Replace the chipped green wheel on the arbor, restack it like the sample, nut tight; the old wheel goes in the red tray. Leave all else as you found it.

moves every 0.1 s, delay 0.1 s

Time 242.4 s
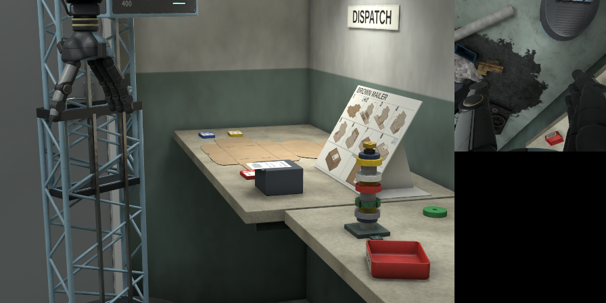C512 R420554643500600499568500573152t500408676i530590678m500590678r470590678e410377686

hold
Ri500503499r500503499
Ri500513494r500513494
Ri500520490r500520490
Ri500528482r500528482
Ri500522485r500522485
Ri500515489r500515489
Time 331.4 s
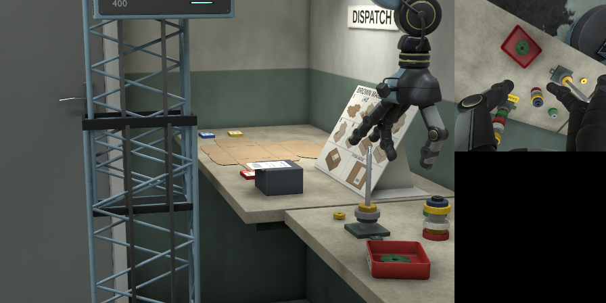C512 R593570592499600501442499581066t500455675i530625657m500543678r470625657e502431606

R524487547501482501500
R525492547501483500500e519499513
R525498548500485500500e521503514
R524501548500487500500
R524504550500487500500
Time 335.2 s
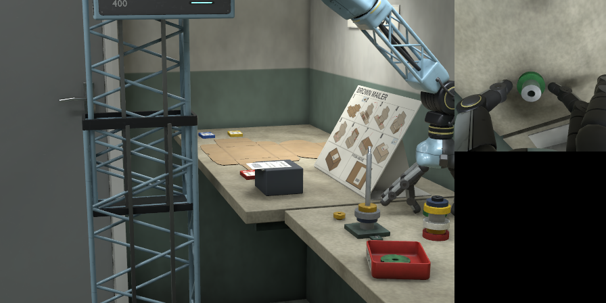C512 R630620664500600500403500525071t500452676i530625657m500547678r470625657e545475644

Rt500510500m500490500
Rt500512500m500488500
Rt500512500m500489500
Rt500501499i500499501m500497499
Rt500506498i500496504m500489497r500497502
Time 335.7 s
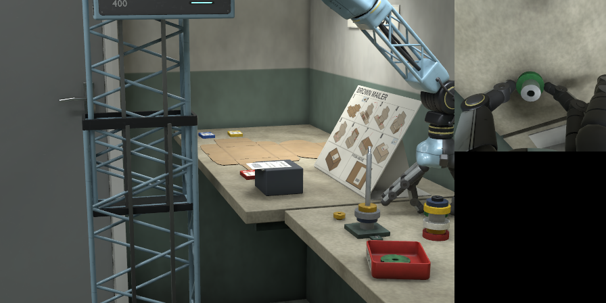C512 R630620664500600500403500525053t500460676i530625657m500536678r470625657e545474644

Rt500514496i500493506m500477493r500494505
Rt500519495i500492507m500471491r500493506
Rt500519495i500490507m500473491r500492506
Rt500524494i500493505m500470490r500492506
Ri500494504r500492506
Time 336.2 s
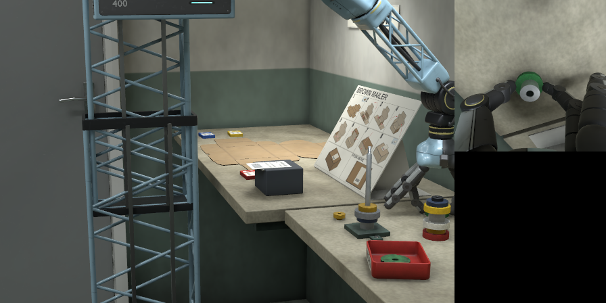C512 R630621664500600500403500525050t500460675i530613667m500534677r470616664e545475644

Rt500523494i500492505r500492505
Rt500522495i500492505r500492505
Rr500492505
R498497500i500495503r500492504
R498491500
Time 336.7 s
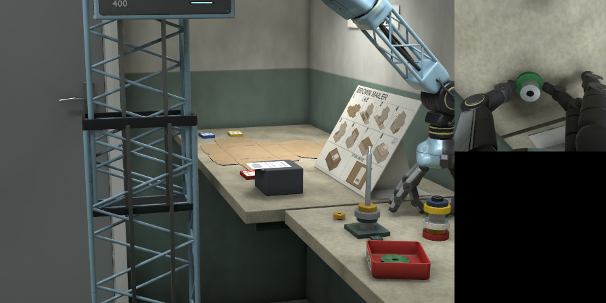C512 R630620664500600500403500525050t500461675i530604673m500534677r470604672e545474644

R498481498
R495471496t500522494r500495502
R489464493
R484461489
R480462486500501501500e484463478
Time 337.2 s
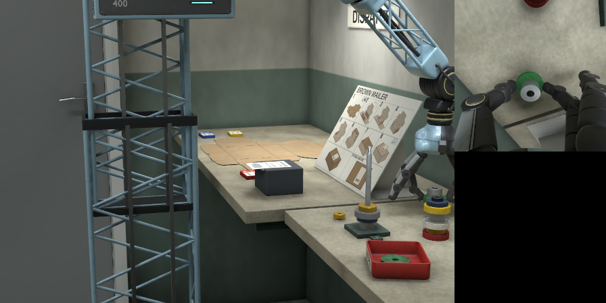C512 R627608662499600500403499525050t500461675i530601674m500534677r470596676e542459638

R479467486500503501500e482469478
R478469484500507501500e484469482
R476468482501510501500
R472465480501511500500
R469464478500511500500
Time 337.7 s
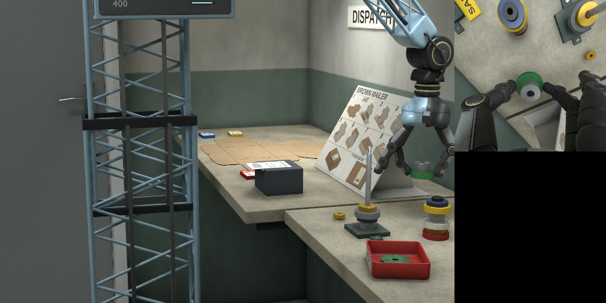C512 R616592655499600500406499534050t500461675i530601674m500534677r470595676e535445630

R467464477500511501500
R467465477500511501500
R468467477500511501500
R469469478501511501500e470470485
R473475482501510501500e473477487
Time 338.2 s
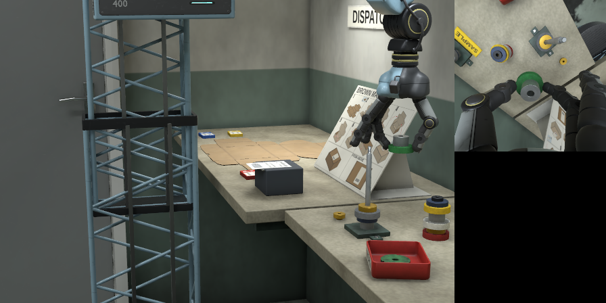C512 R597572642500600500416500554050t500461675i530601674m500534677r470595676e517419620

R479482485500509501500
R485488490500507501500
R489491492500505500500
R488493492
R484492488
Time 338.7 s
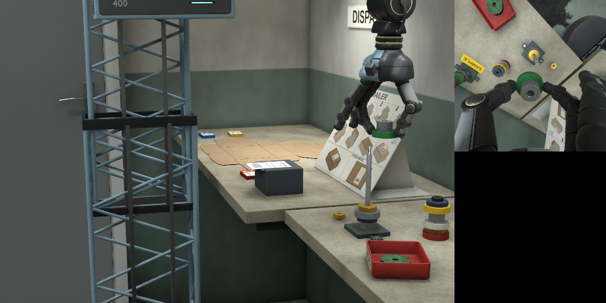C512 R588565636499600501423499564050t500461675i530601674m500534677r470595676e510413618

R482495488
R485500490
R490506493500500501500
R495510497
R498509499
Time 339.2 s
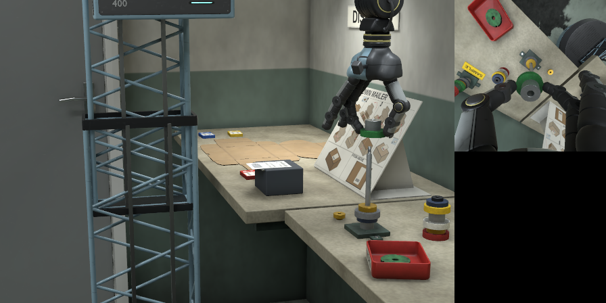C512 R581564630499600501424499565050t500461675i530601674m500534677r470595676e504410615

hold
hold
hold
hold
hold
R498503501500500499500
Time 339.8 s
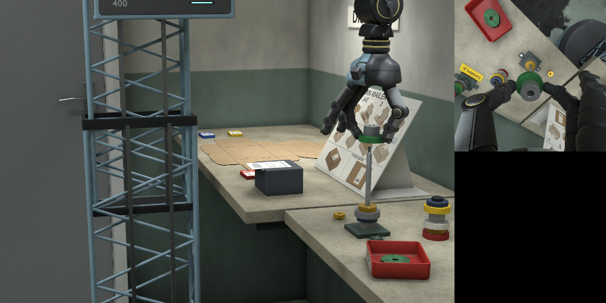C512 R580567630499600501424499565050t500461675i530601674m500534677r470595676e505412615

R497507502500500498500
R497509502
R499509501
R500509500
R500510499
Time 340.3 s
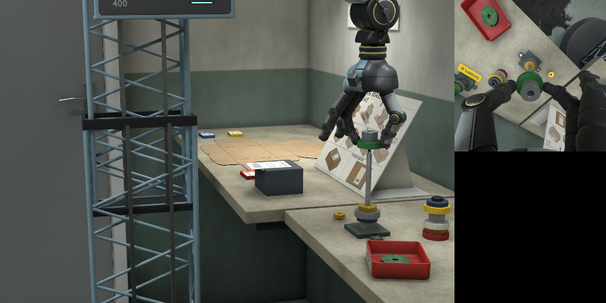C512 R580571631500600501424500565050t500461675i530601674m500534677r470595676e506414615

R499510500
R499510500
R500512500
R500514500500500499500
R500511500502500497500
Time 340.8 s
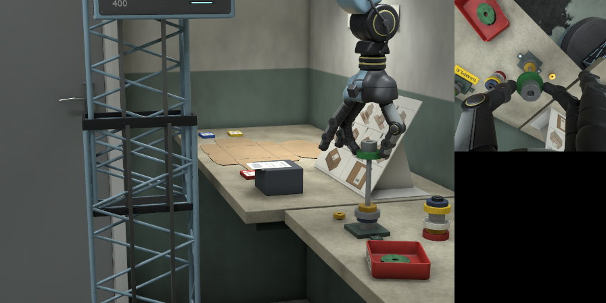C512 R580577631500600501424500565050t500462675i530601674m500534677r470595676e509419614

R500508499504500496500
R499507499505500495500
R499509499506500495500
R500510499506500495500
R499510499506500494500
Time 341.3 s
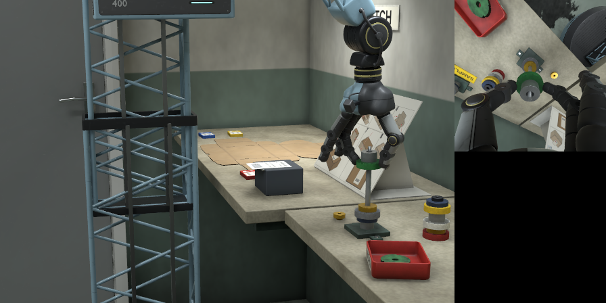C512 R579582630507599508424500565050t500462675i530601674m500534677r470595676e503424609

R499509499506500494500
R500509499507500495500
R500510499507500495500
R499510500506500494500
R499510500506500494500
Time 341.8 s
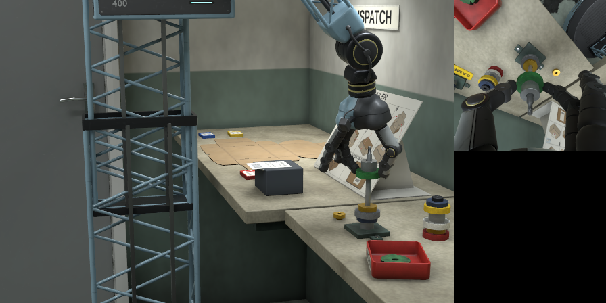C512 R579587630516597519424500565050t500462675i530601674m500535678r470595676e492435600

R500510500506500494500
R500511499506500494500
R500511500506500494500
R499510500507500495500
R500510500507500495500
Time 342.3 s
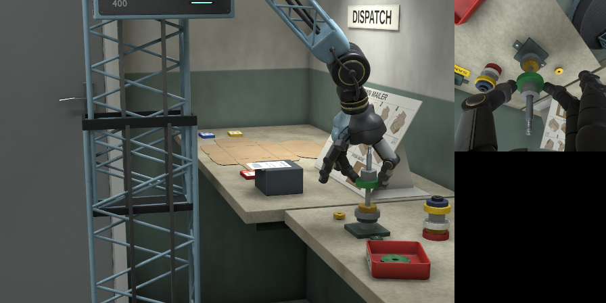C512 R579594630526592530424500565050t500462675i530601674m500535678r470595676e477452592

R499510500506500494500
R500510500506500494500i500499500m500468489
R500510500505501496500
R500510500503501497500
R500512501i500497501
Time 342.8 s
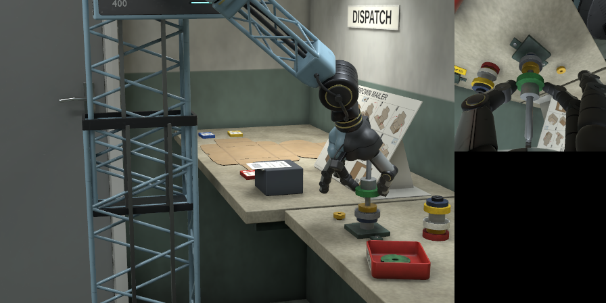C512 R579599629533586539424500565050t500462675i530600674m500535677r470595676e466467590

R501513501
R501511501i500496502
R501508501
hold
hold
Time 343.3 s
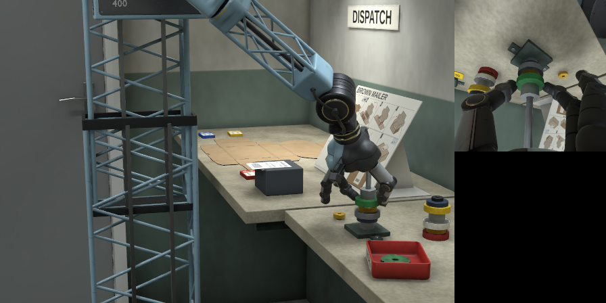C512 R579604629534585539424500565050t500462675i530596676m500535677r470595676e466471590

R500500501
hold
R501501501t500516496i500499500m500475493
Rt500510500m500479496r500499500
Rt500487507i500498501m500506505r500497501
Rt500461506i500497502m500530506r500496502
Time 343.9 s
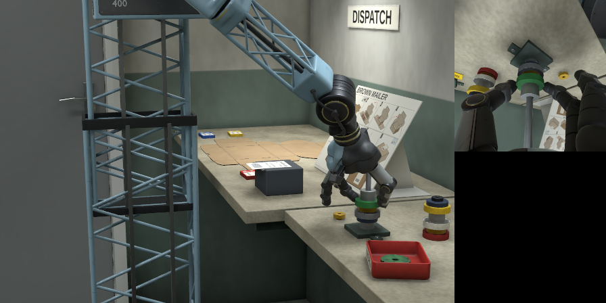C512 R579604629534585539424501565051t500461676i530594677m500535678r470594676e467471590

Rt500450500m500548502
Rt500457495i500497501m500543498
Rm500530494
hold
hold
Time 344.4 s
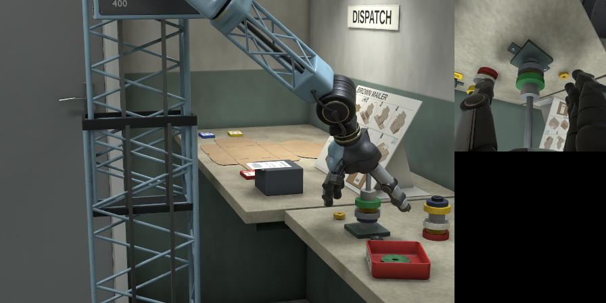C512 R579605630534585539424501565152t500410677i530590678m500588679r470591678e467472590

R499492500t500499499i500498500m500500499r500498501
R499483500t500504499i500495500m500495499r500494500
R500471500t500507499i500492500m500492499r500491500
R501461499t500509499i500491499m500491499r500490499e493476497
R503453499t500510499i500490499m500491499r500490499e491471497
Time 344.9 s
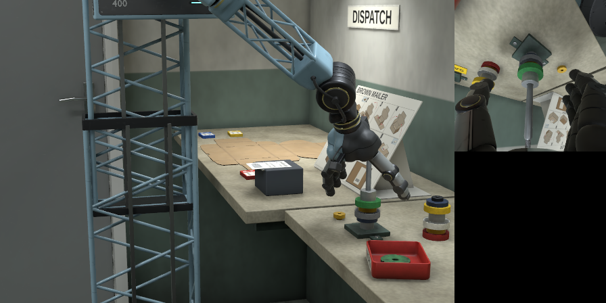C512 R579593630534586539424501565143t500416676i530582679m500581678r470581678e465463589

R504449499t500509500i500490500m500490500r500490500e491469498
R507449498t500508500i500489500m500489500r500490500e496469500
R509454498t500506500i500489500m500489500r500489500e497472501
R511464498501499500500t500506500i500489500m500489500r500489500e501480502
R512471497501500500500t500507499i500489500m500489500r500488500e503485502
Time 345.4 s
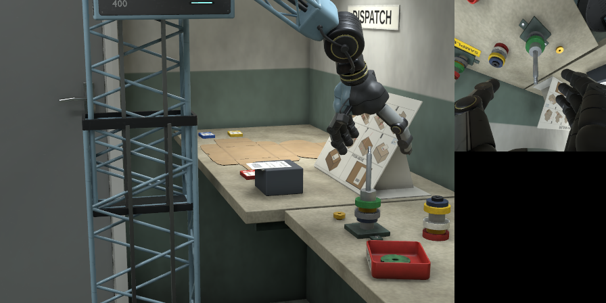C512 R583568628534586539424501565115t500427676i530565678m500565678r470565678e463446589

R510482498500502502500t500508499i500489500m500489500r500488500e508487503
R509489499498505504500t500508499i500488500m500488500r500488500
R513492499495510508500t500509500i500489500m500489500r500495500
R518492498493514511500t500510500i500495500m500495500r500495500
R525496496492516513500t500511500i500496500m500496500r500496500e553467524
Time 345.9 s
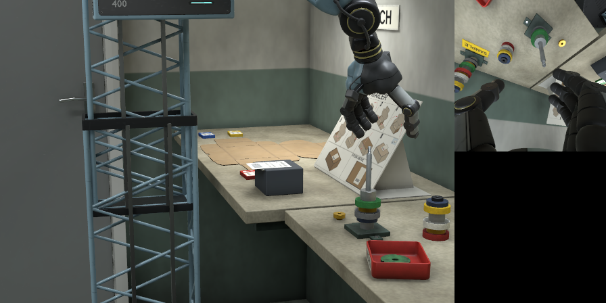C512 R590562627529591530434497575089t500438676i530550678m500550678r470552678e476431595

R530505495492518514500t500511500r500496500e556484525
R534516493491520515500t500501500r500499500e559503525
R537522493490521516500t500507500i500494500m500494500r500494500e561518526
R533524495490520516500t500502500i500499500m500499500r500499500e560521529
R525522496490517514500t500504500i500499500m500499500r500498500e555515532
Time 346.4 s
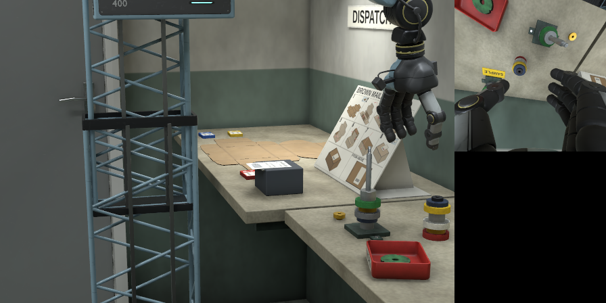C512 R605568624512599511462494593076t500447676i530546678m500546678r470547678e500432605

R516518497493512510500i500502500m500502500r500502500e543508529
R511515498496507505500i500502500m500502500r500501500e529508520
R511520497497503502500e519516512
R513528497
R513534497
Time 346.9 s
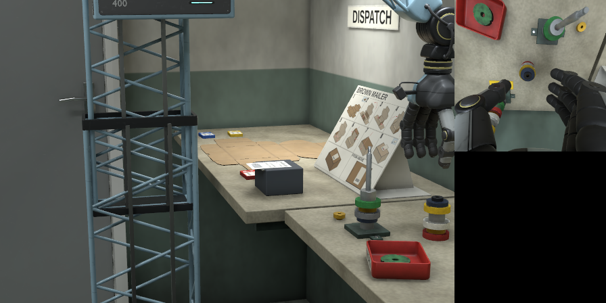C512 R614581622500600501478499598075t500449676i530548678m500548678r470548678e521443617

R509535498
R504528499
R501518500
R500508500
R499503500500500500500
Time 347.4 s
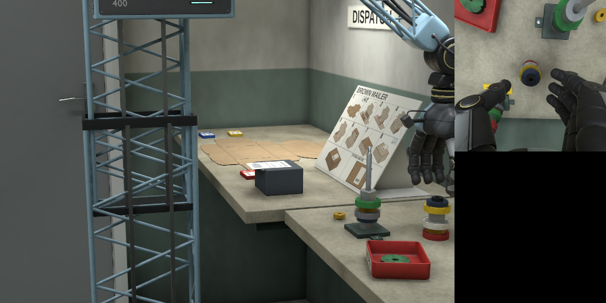C512 R617593621500600501478499598075t500449676i530548678m500548678r470548678e526453620

hold
hold
hold
R500507500t500502500i500499500m500499500r500499500
R500515500t500503500
R500524500t500501500
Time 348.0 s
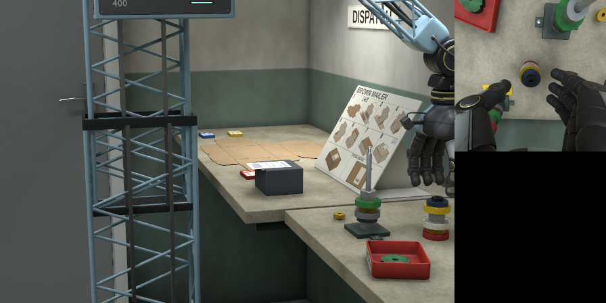C512 R617594621500600501478499598075t500449676i530548678m500548678r470547678e526454620

R500528500
R500531501e503527504
R500530501
R500529500
R500527500
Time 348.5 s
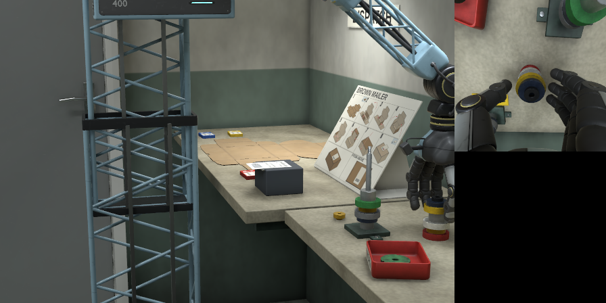C512 R617611621499600501478498598073t500451676i530547678m500547678r470547678e528470623

R499522501
R499515500
R500510500
R500507500
hold
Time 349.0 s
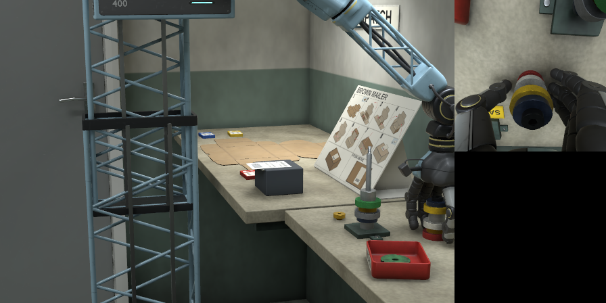C512 R617620621500600501478499598073t500451676i530547678m500547678r470547678e529476625

hold
hold
Rt500504500i500497500m500497500r500497500
Rt500505500i500495500m500495500r500495500
hold
Rt500505500i500495500m500495500r500495500
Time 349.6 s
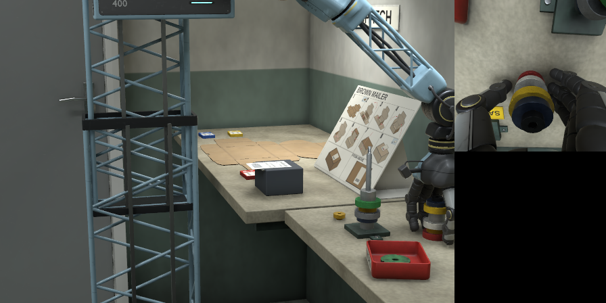C512 R618620621500600501478499598069t500452676i530544678m500544678r470544678e530476625

Rt500505500i500495500m500495500r500495500
Rt500505500i500495500m500495500r500495500
Rt500505500i500495500m500495500r500495500
Rt500505500i500495500m500500501r500495500
Rt500505500i500495500m500501500r500495500
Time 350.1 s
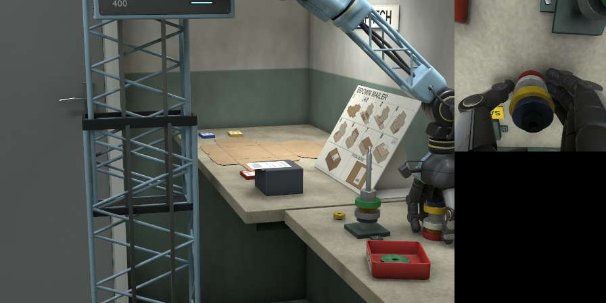C512 R618620621500600501478499598060t500456676i530538678m500539678r470539678e530476625

Rt500505500i500495500r500495500
Rt500505500i500495500r500495500
R499502501t500505500i500495500r500495500
Rt500505500i500495500r500495500
Rt500505500i500495500r500495500
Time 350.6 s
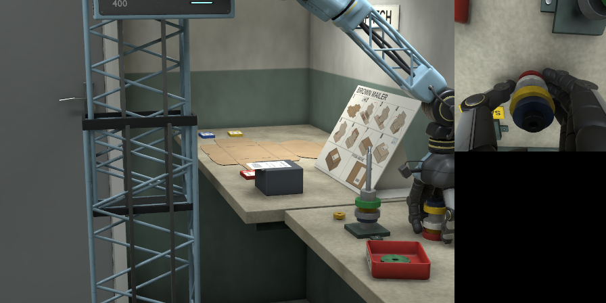C512 R618620621500600500478500598058t500460676i530531678m500540678r470532678e530476625

Rt500505500i500495500r500495500
Rt500506500i500495500r500495500
Ri500500499r500495500
Rt500501500i500501500r500495500
Rr500495500
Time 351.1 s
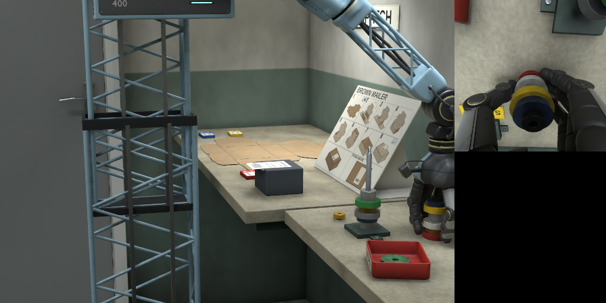C512 R618620621500600500478500598055t500463676i530528678m500541678r470524678e530476625

Rr500495500
Rt500502500i500499500r500501500
Rt500516496i500492498m500492499r500494498
Rt500530490i500485495m500485497r500487495
Rt500539484i500480493m500479495r500481492
hold
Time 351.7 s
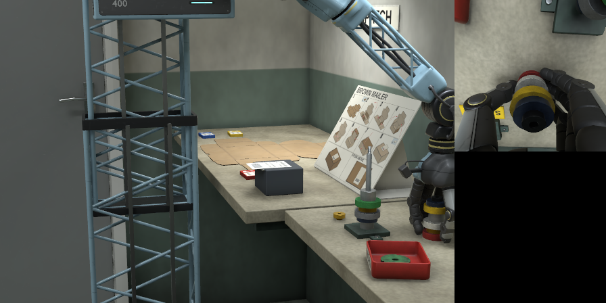C512 R618620621500600500478500598050t500465675i530526678m500539678r470519677e530476625

Ri500480493m500479495
Rt500537485r500483494
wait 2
R499497502
R499493502
R499489500
R499488499
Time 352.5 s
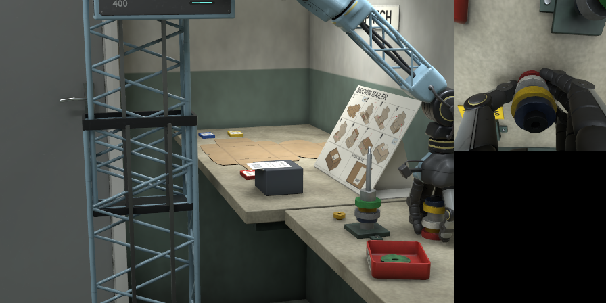C512 R617620621500600501478499598050t500466675i530526678m500539678r470519677e529474624

R500491499
R500494500
hold
hold
hold
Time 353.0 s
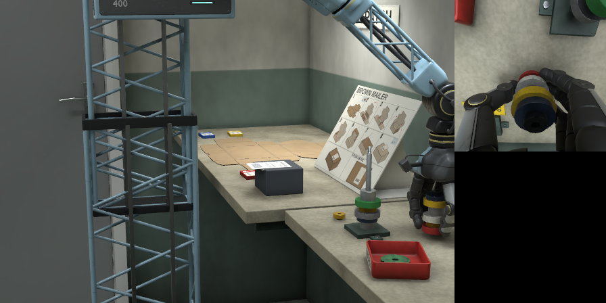C512 R617617621500600501478499598050t500466675i530526678m500539678r470519677e529473624

hold
R500491500
R500484500
R499475500e494482492
R499469500
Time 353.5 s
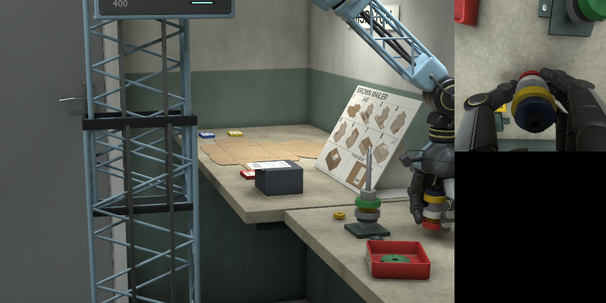C512 R617612621500600501478499598050t500466675i530526678m500539678r470519677e528469622

R498460500
R498454501
R496449501
R493447501
R490447502e484460490
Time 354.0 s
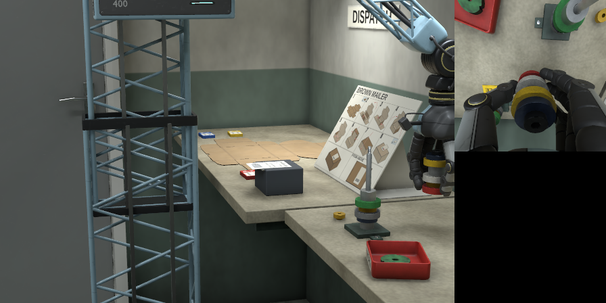C512 R616591621500600501478499598050t500466675i530526678m500539678r470519677e525453619

R487448503e483460491
R483453503501499501500
R480459505501498500500
R476470506501497500500
R474477506501496501500
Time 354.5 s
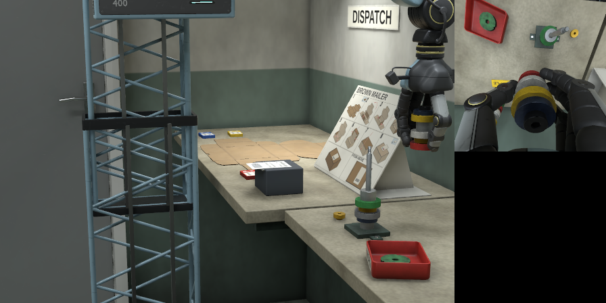C512 R608568624501600501476499597050t500466675i530526678m500539678r470519677e516431615

R471486507501496501500
R469492507500496500500
R465497508500496500500e481485493
R463499509501495501500
R466501508
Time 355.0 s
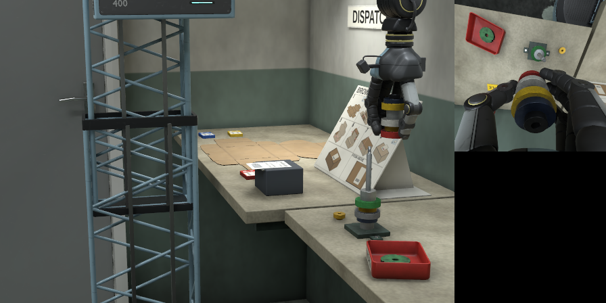C512 R591564628500600501469499595050t500466675i530526678m500539678r470519677e506419612

R473502507
R483504505
R491505502
R496503500
hold
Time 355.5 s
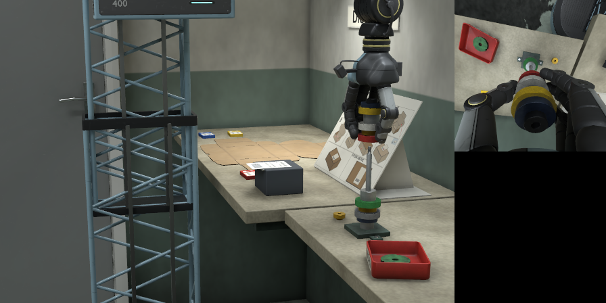C512 R581567630500600502467498594050t500466675i530526678m500539678r470519677e501415611

hold
hold
hold
R499502500
R499506500501499500500
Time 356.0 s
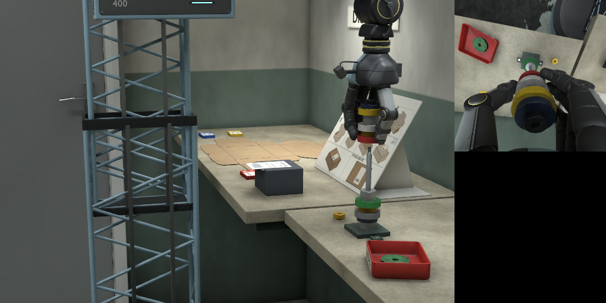C512 R581567630500600502467498594050t500466675i530526678m500539678r470519677e501416611

R499508500
R500507500t500536486m500478495r500482493
R500507501
R500507501
R499508500
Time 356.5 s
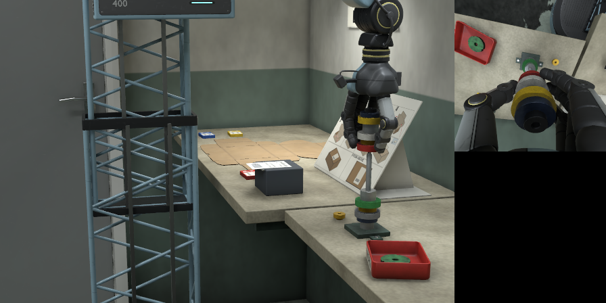C512 R581573630499600503466497594050t500466675i530526678m500539678r470519677e503420610

R499508500
R500510500
R500513501e504513498
R500516501
R500517500500500499500
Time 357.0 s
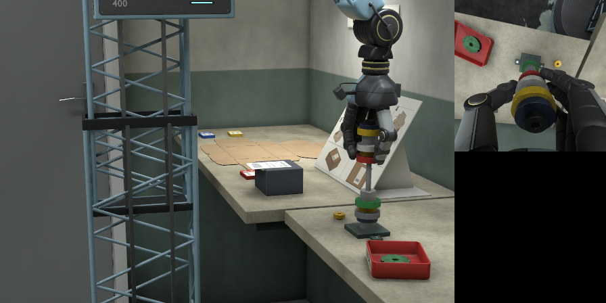C512 R581580630499600503466497594050t500466675i530526678m500539678r470519677e505426609

R500518500
R500517501
R500517501
R500517501
R500515500
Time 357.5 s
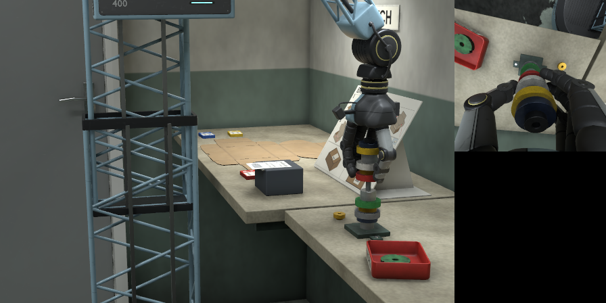C512 R581591630500600503466497594050t500466675i530526678m500539678r470519677e508433609

R500511500
R500507501
R500504501
hold
hold
